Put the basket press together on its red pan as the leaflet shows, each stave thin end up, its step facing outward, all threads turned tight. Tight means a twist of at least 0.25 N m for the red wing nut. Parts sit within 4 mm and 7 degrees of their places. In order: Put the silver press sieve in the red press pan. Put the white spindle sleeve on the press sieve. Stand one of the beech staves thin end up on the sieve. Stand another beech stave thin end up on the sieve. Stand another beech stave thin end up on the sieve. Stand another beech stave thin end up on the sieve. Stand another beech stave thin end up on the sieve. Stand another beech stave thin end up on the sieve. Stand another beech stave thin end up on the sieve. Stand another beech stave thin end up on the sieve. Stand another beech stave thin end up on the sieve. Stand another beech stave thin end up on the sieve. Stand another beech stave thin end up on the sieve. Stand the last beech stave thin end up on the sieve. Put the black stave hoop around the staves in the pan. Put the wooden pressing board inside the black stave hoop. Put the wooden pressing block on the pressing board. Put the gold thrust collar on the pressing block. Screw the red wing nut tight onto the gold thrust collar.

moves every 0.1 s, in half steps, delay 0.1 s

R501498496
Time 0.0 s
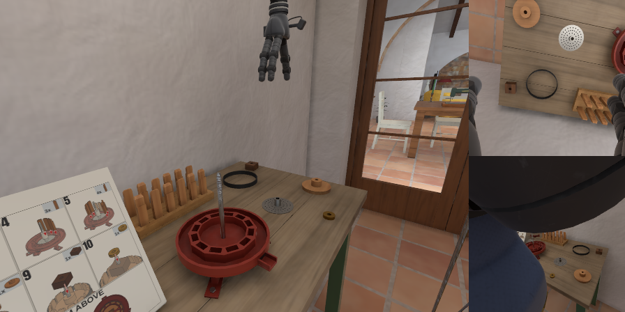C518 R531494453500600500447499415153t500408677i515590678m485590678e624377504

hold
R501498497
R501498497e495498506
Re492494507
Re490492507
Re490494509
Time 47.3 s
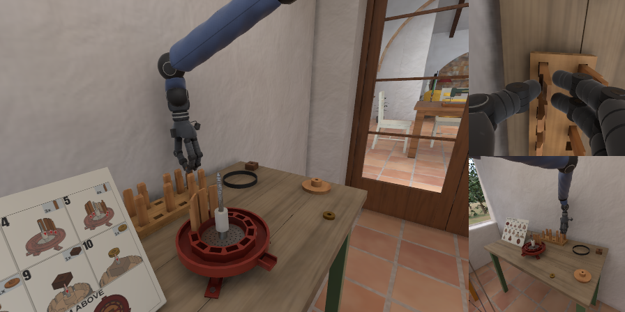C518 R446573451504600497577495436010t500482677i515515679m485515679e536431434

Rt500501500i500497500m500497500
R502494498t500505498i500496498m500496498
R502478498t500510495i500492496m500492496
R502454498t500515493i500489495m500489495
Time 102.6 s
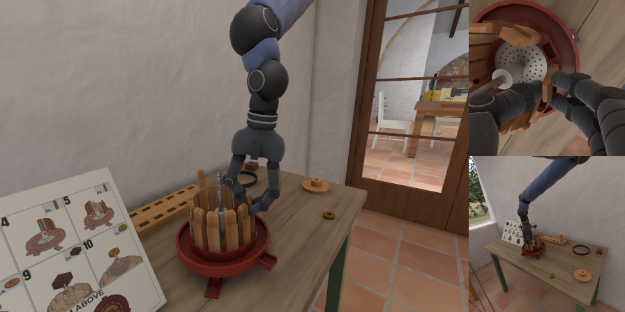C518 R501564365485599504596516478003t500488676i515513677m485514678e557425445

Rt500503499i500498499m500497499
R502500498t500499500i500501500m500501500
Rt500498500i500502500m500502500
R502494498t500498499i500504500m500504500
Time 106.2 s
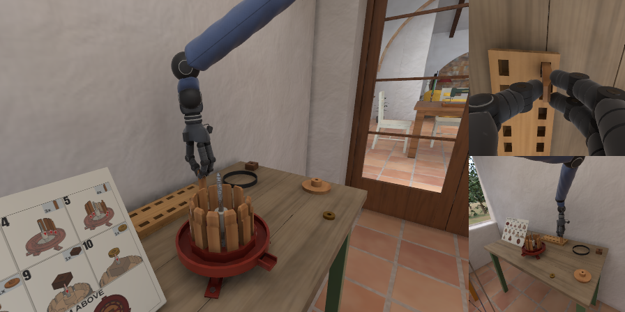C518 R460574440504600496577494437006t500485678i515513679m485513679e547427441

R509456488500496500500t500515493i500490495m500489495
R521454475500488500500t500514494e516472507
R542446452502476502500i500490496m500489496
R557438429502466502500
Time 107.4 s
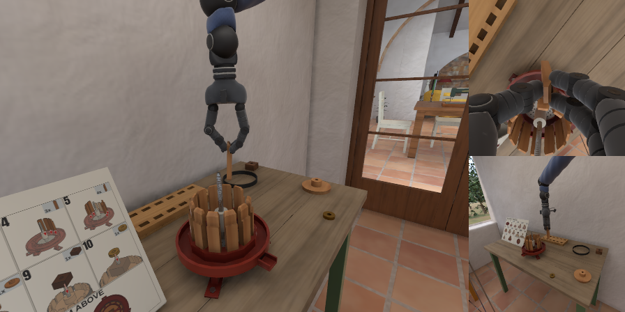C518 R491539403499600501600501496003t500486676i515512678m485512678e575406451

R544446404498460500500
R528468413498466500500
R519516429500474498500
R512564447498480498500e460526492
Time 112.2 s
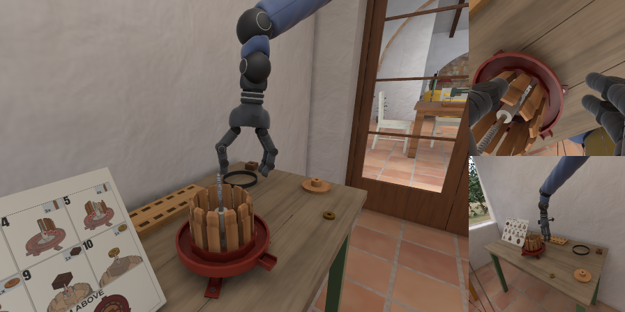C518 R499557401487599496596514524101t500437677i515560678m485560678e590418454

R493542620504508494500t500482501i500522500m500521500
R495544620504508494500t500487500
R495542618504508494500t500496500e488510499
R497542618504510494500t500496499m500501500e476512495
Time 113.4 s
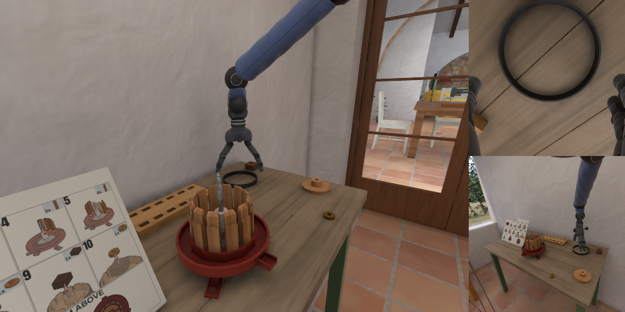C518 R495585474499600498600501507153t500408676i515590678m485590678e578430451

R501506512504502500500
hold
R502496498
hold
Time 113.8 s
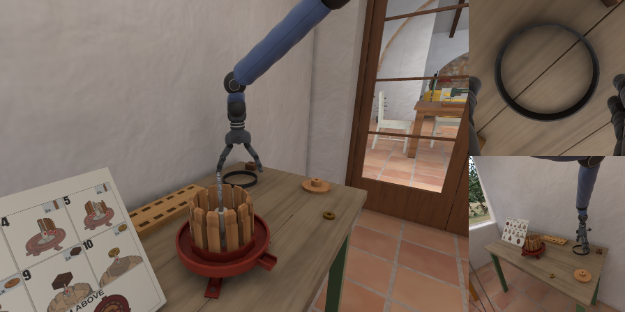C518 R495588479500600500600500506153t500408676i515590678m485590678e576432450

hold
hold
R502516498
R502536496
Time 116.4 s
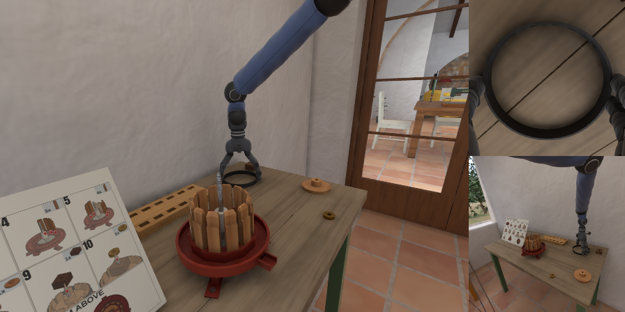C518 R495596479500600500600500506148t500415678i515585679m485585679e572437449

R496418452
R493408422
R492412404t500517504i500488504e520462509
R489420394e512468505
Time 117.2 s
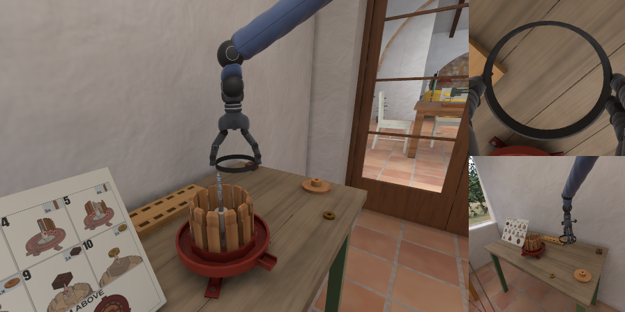C518 R492565445499600501600501506148t500415678i515585679m485585679e584421453

R489430382e482478497
R489434380498500500500t500515504i500489503e472482495
R487436380t500514504i500490503m500489503e468482495
R487436382m500490503e464482494
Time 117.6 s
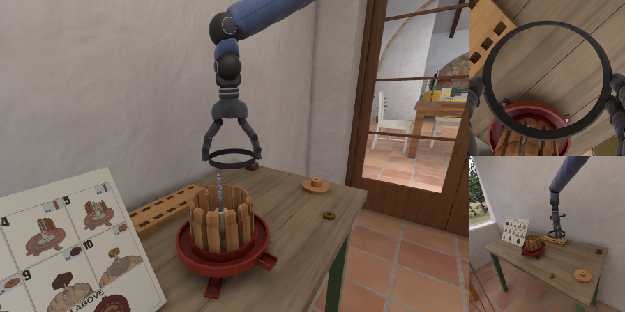C518 R489552421498600501600501506148t500414677i515585679m485585679e582417453

R489438382i500491503e453484488
R489442380t500513504
R486448376
R488464374t500514503i500489502m500489503e425488477
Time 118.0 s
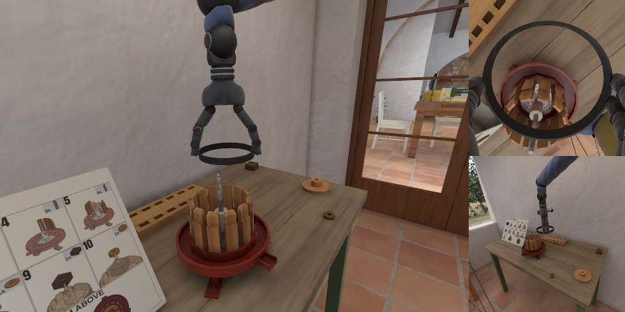C518 R487540397498600501600502506148t500415678i515585679m485585679e573413451

R488482374e417494472
R489514390t500515504i500489503m500488504e421510472
R492550420m500488503e439536477
R496562452t500514504i500490503m500489503
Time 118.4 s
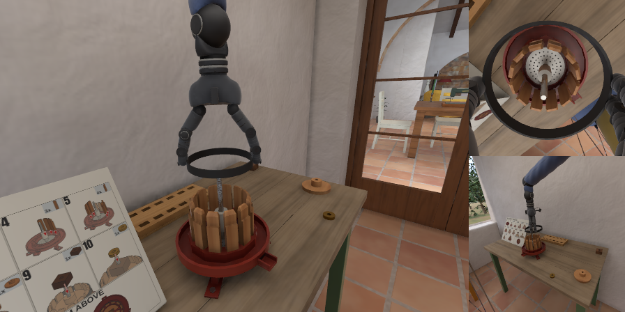C518 R484539373499600501600501506148t500415678i515585679m485585679e555413445

R503560478t500513503
R504536494
R504514498
hold
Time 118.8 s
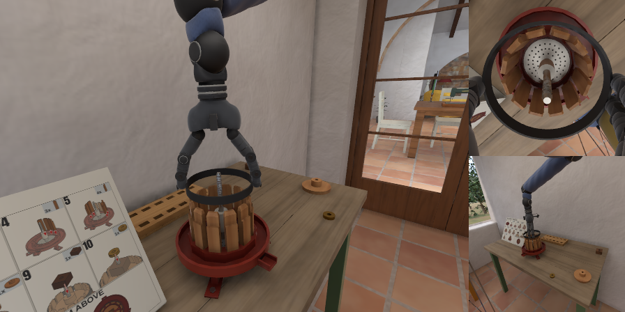C518 R484551369499600500600501506148t500414678i515585679m485585679e549420442

Rm500490503
Ri500491503
R500496498
R500498498
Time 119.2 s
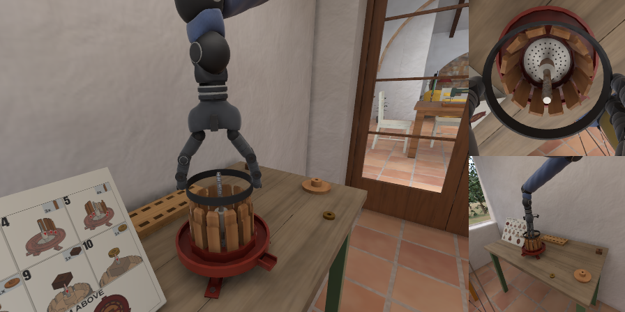C518 R484551369499600500600501506148t500415678i515585679m485585679e549420442

R500510498e498506498
R500524498500500498500e492508496
R500528498
R500524496
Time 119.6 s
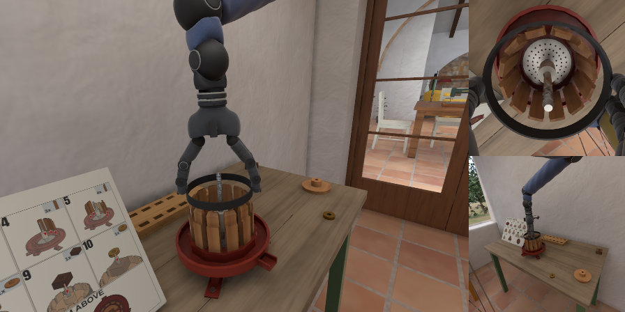C518 R484555369500600500600500506148t500415678i515585679m485585679e547421441

R502522496
R504524496
R502524498
R500522498
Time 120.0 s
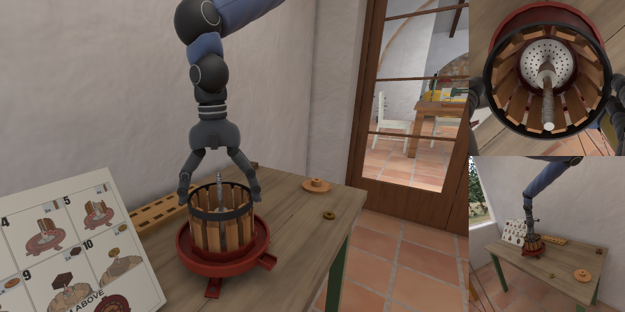C518 R484561369500600500600500506148t500415678i515585679m485585679e546424440

R500514498
hold
hold
hold
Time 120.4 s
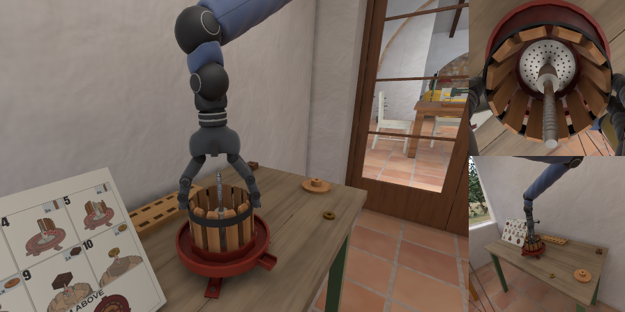C518 R483564369500600500600500506148t500415678i515585679m485585679e546427440

hold
R502498496t500510503i500492502m500492502
Rt500503501i500497501m500497501
Rt500499500i500501500m500501500
R502492498t500498500i500502500m500502500
R502478498t500497500m500502500
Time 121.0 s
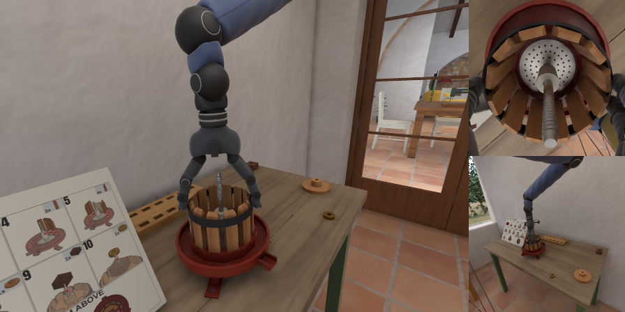C518 R483564369500600500600500506151t500413677i515586679m485586679e546427440

R502460498
R504442502t500498500i500501500
R510430506t500498500i500502500m500501500e527464515
R517442511e531466517
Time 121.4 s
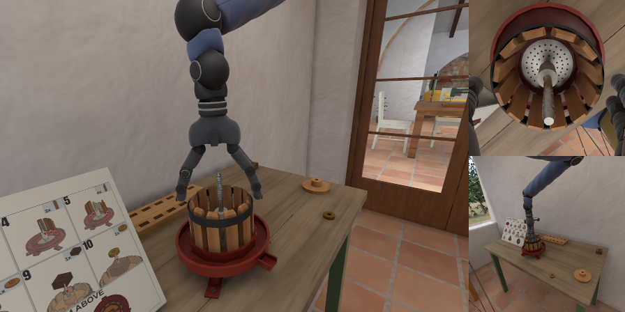C518 R484556369500600500600500506153t500410677i515588679m485589679e548423441

R521464515i500502500m500501500e533480517
R515484511m500501500e525494513
R506492504e512496507
hold
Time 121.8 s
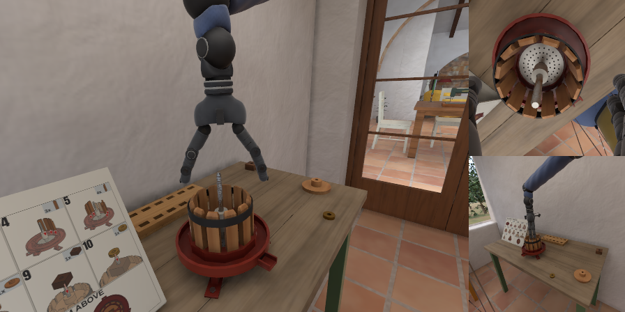C518 R487548372499600500600501506153t500408677i515590679m485590678e554418444

hold
R502496496500500500500
hold
hold
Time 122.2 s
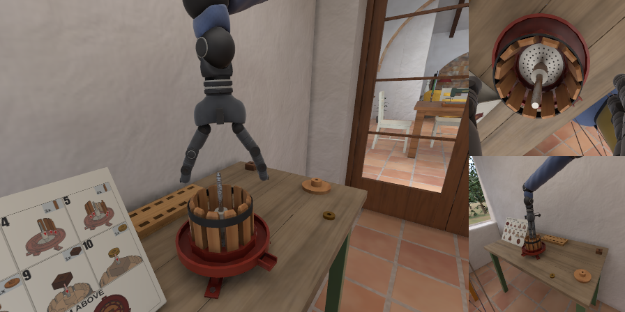C518 R487548373500600500600500506153t500408677i515591679m485591678e553418444

hold
hold
R506492500t500504500i500496500m500496500
R514488509t500512500i500488500m500488500
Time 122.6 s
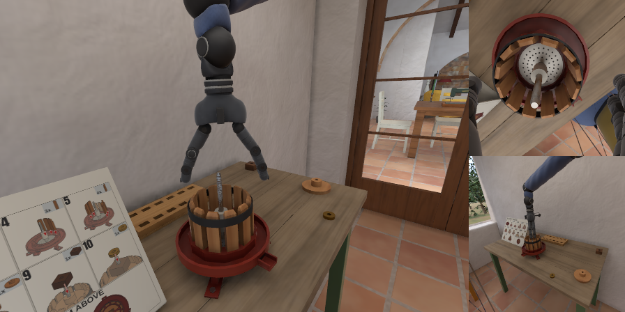C518 R487548373500600499600500506153t500409677i515590679m485590678e554418444

R535498530i500489499
R558512551t500509499i500491499m500490499
R579526572t500507499i500491499m500490499
R588530584t500506499i500489499m500489499e624510534
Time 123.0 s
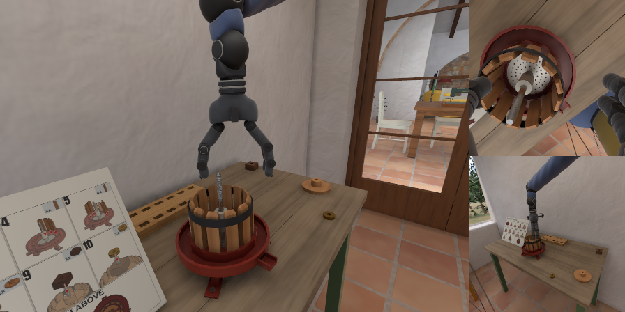C518 R496549381500600499600500506131t500422677i515576679m485576678e564418448

R592532586t500506500i500489500m500488500e627508528
R592532584t500507500i500488500m500488500e629508522
R594534586t500508500i500488500m500487500
R594534586t500508500i500488500m500488500
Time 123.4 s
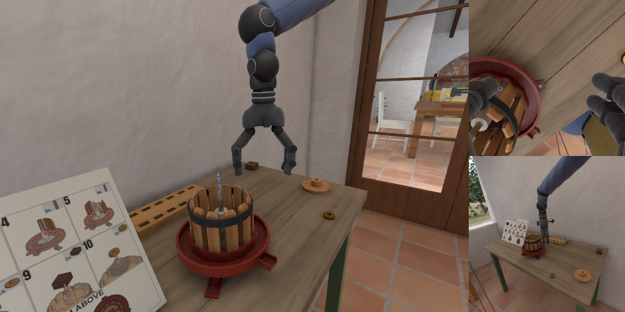C518 R515557400500600499600500506108t500431677i515561678m485560678e590420454

R594536586t500508500i500488500m500488500
R592534588t500509500i500488500m500488500
R592534588t500509500i500488500m500488500
R590532586t500510500i500488500m500489500
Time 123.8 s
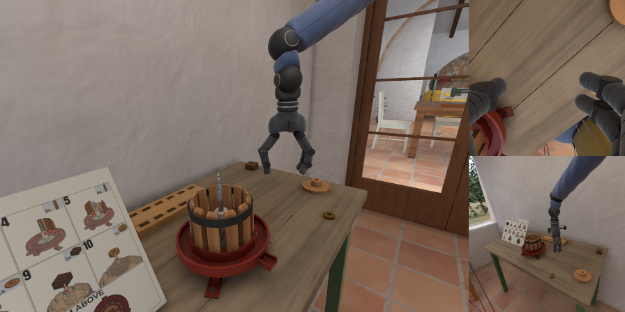C518 R535565419500600499600500506082t500441677i515546678m485545678e617422455

R590534584t500510500i500495500m500495500
R588534580t500512500i500495500m500496500
R584534578502500500500t500512500m500498500
R581536576t500502500m500497500
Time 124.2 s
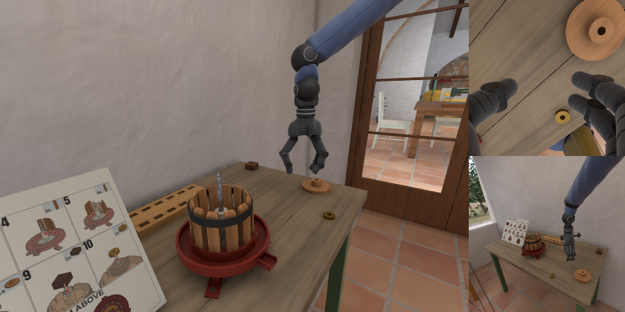C518 R554573438500600499600500506061t500455677i515538678m485538678e637422452

R577538571t500507499i500492499m500493499
R571540563t500502500i500498500m500499500e536502488
R550538546t500509499i500496499m500496499
R529532525t500501500i500504500m500503500
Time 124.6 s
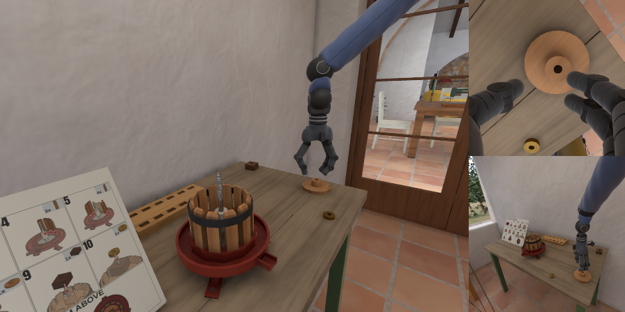C518 R569582453500600500600500506050t500461676i515533678m485534678e648421450

R512518507
R506504502
hold
hold
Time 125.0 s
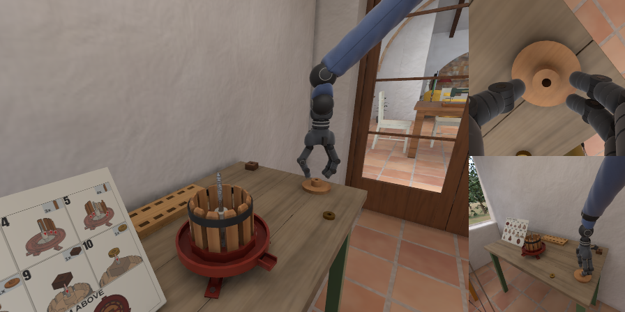C518 R572586455500600500600500506051t500462676i515536678m485536677e648422450

R500496496
hold
R498498496
R496498498
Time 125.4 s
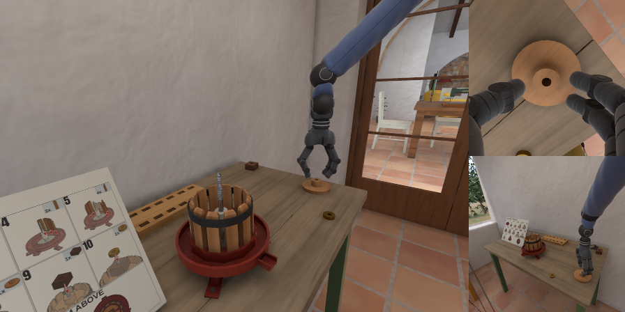C518 R571586455500600500600500506052t500462676i515536678m485536677e648422450

R498498498
hold
hold
R502512496t500503500i500497500m500498500
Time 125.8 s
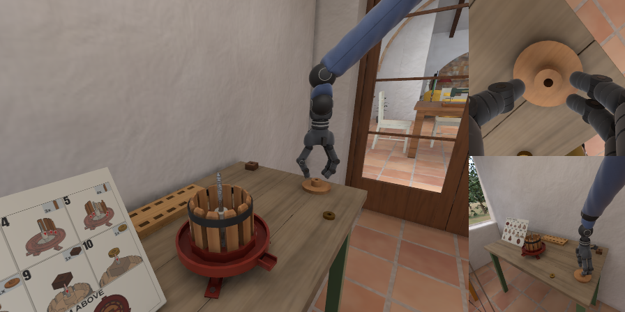C518 R571586455500600500600500506052t500462676i515536678m485536677e647422450

R504526496t500504500i500496500m500496500
R504532498t500504500i500496500
R504526500t500504500i500496500m500496500
R502514498t500504500i500496500m500496500
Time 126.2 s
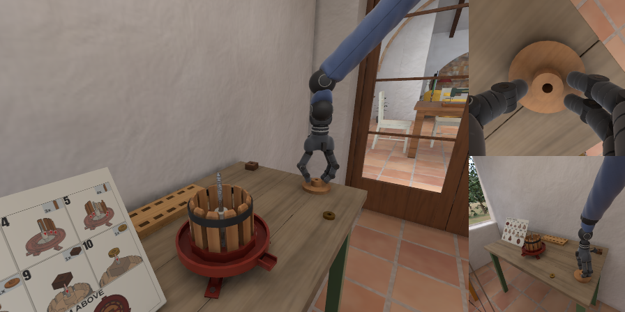C518 R571592455500600500600500506044t500466676i515533678m485532677e643423451

R502502496t500504500i500496500
Rt500504500i500496500m500496500
Rt500504501i500496501m500496501
Rt500499500i500496500
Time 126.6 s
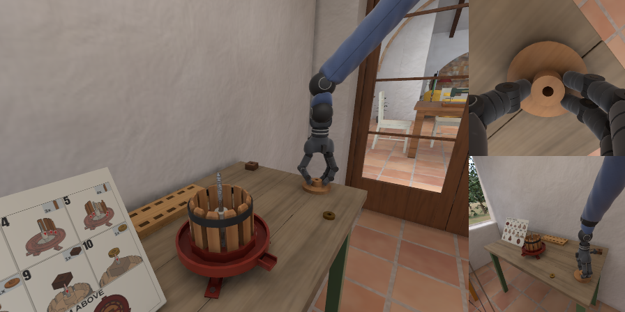C518 R571593455500600500600500506035t500471676i515528678m485528677e642424451

Ri500495500m500496500
Rt500501500i500499500m500499500
R500496498t500509498i500496498m500495498
R500486496t500515496i500492497m500491497
R496474492i500491497
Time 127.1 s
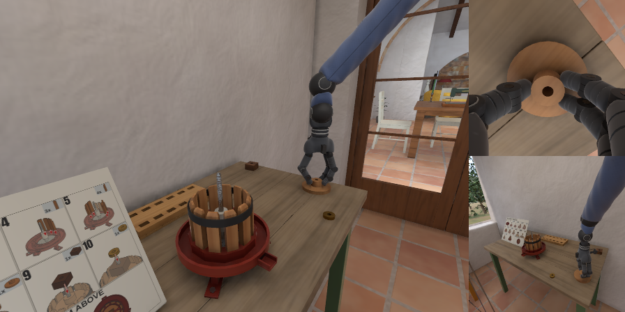C518 R571593455500600500600500506031t500472677i515525678m485525678e642424451

R481464481t500513496i500490497m500490497
R460456466m500489497
R438446447t500514495i500489497m500488496
R421438433t500516495i500488497m500487496
